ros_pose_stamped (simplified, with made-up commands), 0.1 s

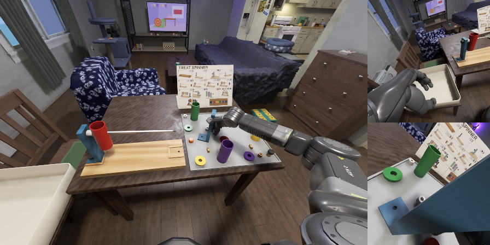R 554 -420 26, 0 0 -100, 97 -24 0, 17, tips 15 30 124, 24 61 126, 7 63 125, -9 40 61, -20 39 55. L 312 524 275, 0 -35 -94, -100 -1 0, 26, tips 15 -26 124, 24 -67 126, 6 -67 126, -10 -41 66, -21 -39 60. Base. Head -21 37. Camera 120 -31 580, 69 -29 -67, -36 -93 4
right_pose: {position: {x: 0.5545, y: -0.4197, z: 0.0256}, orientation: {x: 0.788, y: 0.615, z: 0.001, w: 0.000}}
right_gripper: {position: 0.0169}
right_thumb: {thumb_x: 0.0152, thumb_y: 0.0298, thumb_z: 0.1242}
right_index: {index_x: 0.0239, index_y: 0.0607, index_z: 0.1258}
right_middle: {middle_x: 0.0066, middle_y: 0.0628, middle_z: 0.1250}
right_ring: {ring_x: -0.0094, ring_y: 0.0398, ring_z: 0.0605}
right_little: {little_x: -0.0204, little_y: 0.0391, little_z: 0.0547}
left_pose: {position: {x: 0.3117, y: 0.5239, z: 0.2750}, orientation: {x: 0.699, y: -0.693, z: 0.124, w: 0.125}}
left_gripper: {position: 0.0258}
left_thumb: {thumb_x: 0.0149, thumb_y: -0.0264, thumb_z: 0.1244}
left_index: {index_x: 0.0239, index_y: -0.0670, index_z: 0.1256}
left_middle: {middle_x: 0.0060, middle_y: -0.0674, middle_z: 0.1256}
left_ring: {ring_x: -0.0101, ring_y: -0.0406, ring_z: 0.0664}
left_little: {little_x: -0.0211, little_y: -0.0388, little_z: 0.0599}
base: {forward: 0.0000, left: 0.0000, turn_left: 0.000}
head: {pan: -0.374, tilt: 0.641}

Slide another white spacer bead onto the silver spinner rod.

right_pose: {position: {x: 0.5546, y: -0.4195, z: 0.0289}, orientation: {x: 0.790, y: 0.614, z: 0.002, w: -0.001}}
right_gripper: {position: 0.0015}
right_thumb: {thumb_x: 0.0161, thumb_y: 0.0393, thumb_z: 0.1216}
right_index: {index_x: 0.0230, index_y: 0.0560, index_z: 0.1244}
right_middle: {middle_x: 0.0063, middle_y: 0.0576, middle_z: 0.1230}
right_ring: {ring_x: -0.0095, ring_y: 0.0399, ring_z: 0.0584}
right_little: {little_x: -0.0205, little_y: 0.0391, little_z: 0.0535}
left_gripper: {position: 0.0260}
left_thumb: {thumb_x: 0.0151, thumb_y: -0.0266, thumb_z: 0.1246}
left_index: {index_x: 0.0239, index_y: -0.0668, index_z: 0.1258}
left_middle: {middle_x: 0.0060, middle_y: -0.0675, middle_z: 0.1256}
left_ring: {ring_x: -0.0102, ring_y: -0.0407, ring_z: 0.0658}
left_little: {little_x: -0.0208, little_y: -0.0387, little_z: 0.0599}
base: {forward: 0.0000, left: -0.0001, turn_left: 0.001}
